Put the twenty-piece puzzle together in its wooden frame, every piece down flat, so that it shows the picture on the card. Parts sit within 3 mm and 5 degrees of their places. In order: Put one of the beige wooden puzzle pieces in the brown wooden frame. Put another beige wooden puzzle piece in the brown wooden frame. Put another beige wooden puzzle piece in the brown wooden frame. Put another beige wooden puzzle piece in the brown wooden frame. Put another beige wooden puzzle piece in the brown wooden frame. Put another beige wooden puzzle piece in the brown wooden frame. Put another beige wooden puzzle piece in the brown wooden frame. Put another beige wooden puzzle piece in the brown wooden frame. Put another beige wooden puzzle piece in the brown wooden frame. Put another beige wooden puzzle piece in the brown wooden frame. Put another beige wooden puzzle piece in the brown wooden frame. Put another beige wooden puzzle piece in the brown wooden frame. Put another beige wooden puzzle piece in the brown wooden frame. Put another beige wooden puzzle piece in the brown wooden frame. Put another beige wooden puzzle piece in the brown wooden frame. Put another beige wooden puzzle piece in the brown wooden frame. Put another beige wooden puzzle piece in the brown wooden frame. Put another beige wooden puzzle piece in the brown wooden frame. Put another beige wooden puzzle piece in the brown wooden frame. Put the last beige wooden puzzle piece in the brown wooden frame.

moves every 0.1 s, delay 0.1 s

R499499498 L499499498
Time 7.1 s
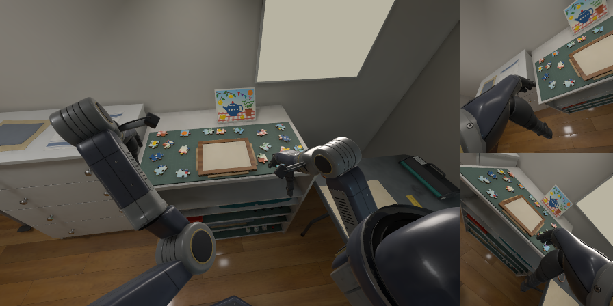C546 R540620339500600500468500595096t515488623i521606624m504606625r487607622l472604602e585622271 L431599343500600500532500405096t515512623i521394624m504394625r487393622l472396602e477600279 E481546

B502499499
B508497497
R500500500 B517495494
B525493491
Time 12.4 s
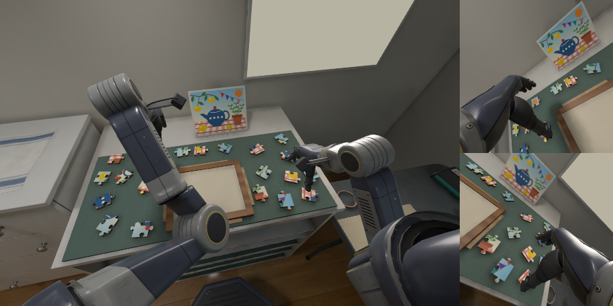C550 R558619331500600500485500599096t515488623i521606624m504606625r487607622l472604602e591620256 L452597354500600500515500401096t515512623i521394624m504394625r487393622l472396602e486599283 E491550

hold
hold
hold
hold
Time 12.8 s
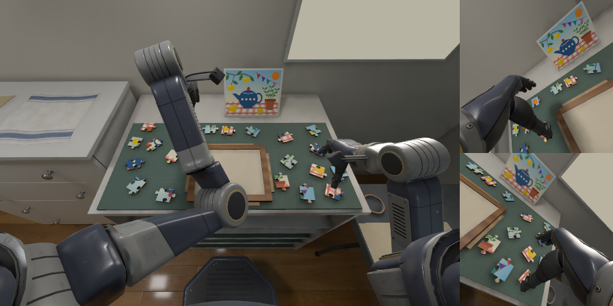C554 R573617321500600500500500600096t515488623i521606624m504606625r487607622l472604602e594619243 L471596360500600500500500400096t515512623i521394624m504394625r487393622l472396602e494597285 E500554

L499500499
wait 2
Li499500500m500508500r500503501
Li497500500m500530494r500525500l501510505
Li495500500m501553474r501555484l504540505
Li495500500m502551453r502559458l507562483
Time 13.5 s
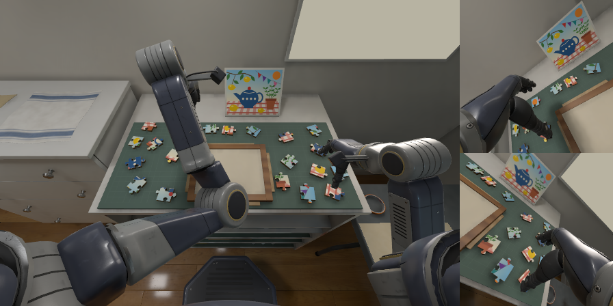C554 R573617321500600500501500600096t515488623i521606624m504606625r487607622l472604602e594619243 L471596360500600500500500400096t515512623i520394624m504405625r487400623l472398603e494597285 E500554

Lm502530457r502538446l506552457
Lm501509475r501513462l503524456
Ll500502475
Lr501500496l500499491
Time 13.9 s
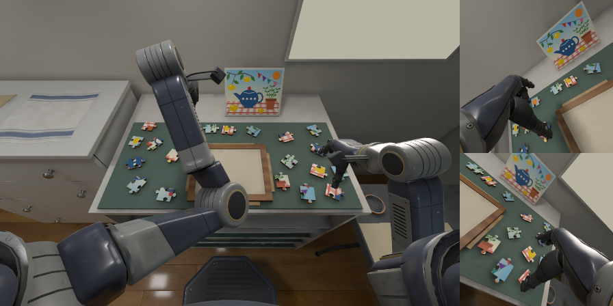C554 R573617321500600500501500600096t515488623i521606624m504606625r487607622l472604602e594619243 L471596360500600500500500400072t515512623i515395624m506456576r490460570l479462570e494597285 E500554

Ll501500496
Ll501500498
Rm500498500 Ll500500499
Ri498500500m500481499r500489501l500498501
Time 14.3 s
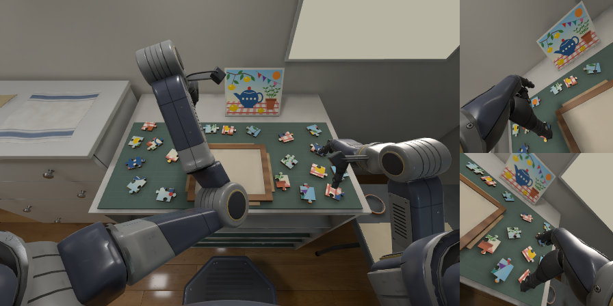C554 R573617321500600500501500600096t515488623i521606624m504606625r487607622l472604602e594619243 L471596360500600500500500400072t515512623i515395624m506456575r491460566l479461560e494597285 E500554

Ri496500500m500456485r500458494l502476507
Ri495500500m502445462r502437467l506446496
Rm502459456r503449447l507439468
Ri498500500m502482469r502476456l505461455
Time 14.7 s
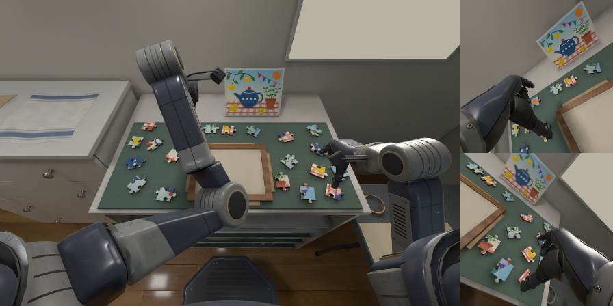C554 R573617321500600500501500600081t515488623i517606624m504562609r488563614l474577609e594619243 L471596360500600500500500400072t515512623i515395624m506456575r491460566l478461560e494597285 E500554

Rl501489465
Rm500499494r500500496l500501484
Rm500500495r500500498l500501494
Rr500501496l501500497
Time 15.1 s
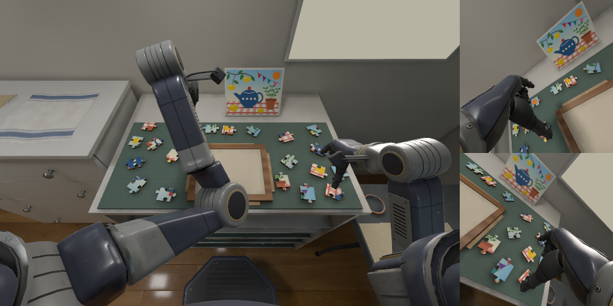C554 R573617321500600500501500600072t515488623i516605624m506544578r490539570l478539563e594619243 L471596360500600500500500400072t515512623i515395624m506456575r491460566l478461560e494597285 E500554

hold
Rr500500498 L499497500501500500500
Rr500500499 L499493503502501500500
L499488506504502500500e494499507
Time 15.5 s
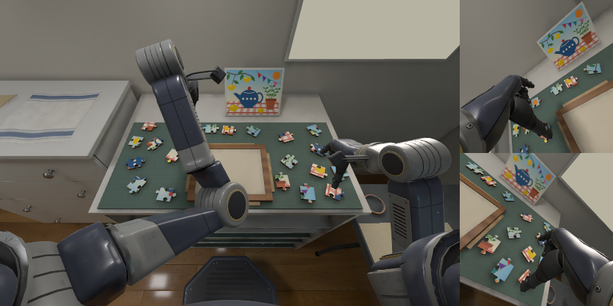C554 R573617321500600500501500600072t515488623i516605624m506544574r490540567l479539560e594619243 L471595361500600501499501400072t515512623i515395624m506456575r491460566l478461560e494597285 E500554

L498483508507503500500e491501509
L498478510508504501500e490500511
L499473513510505501500e487498514
L499468514511506502500e484498516
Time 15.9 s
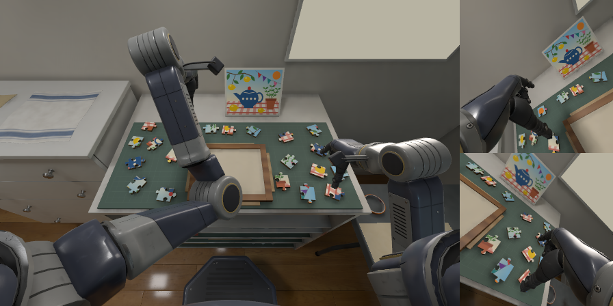C554 R573617321500600500501500600072t515488623i516605624m506544574r490540566l479539560e594619243 L471588365499600510495509401072t515512623i515395624m506456575r491460566l478461560e491597289 E500554

L499465514512507503500e481497518
L499462513514508503500e479497518
L500461512514509505500e475497519
L502462510514510507500e471496520
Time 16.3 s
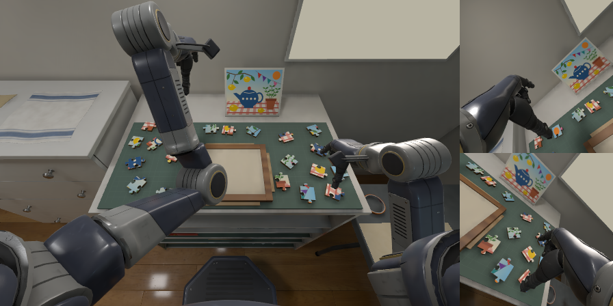C554 R573617321500600500501500600072t515488623i516605624m506544574r490540566l479539560e594619243 L471571373496595531482530406072t515512623i515395624m506456575r491460566l478461560e483595297 E500554

L503464508513511508500e468496519
L504467506512511509500e465495518
L504473505510512511500e462495516
L505480504508512513500e458494515
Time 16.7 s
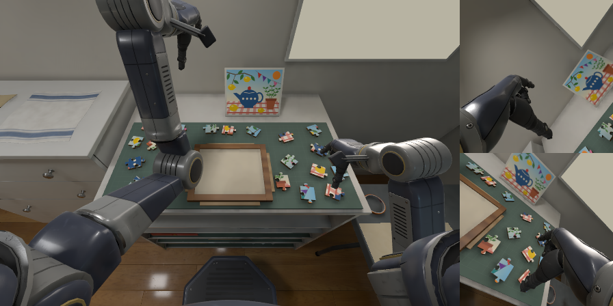C554 R573617321500600500501500600072t515488623i516605624m506544574r490540566l479539560e595619243 L473555378489586549461542418072t515512623i515395624m506456575r491460566l478461560e469593306 E500554

L503488504506513513500e453494512
L499497506504514512500e449493509
L493506507501514511500e445492505
L488515507497513509500e444492500
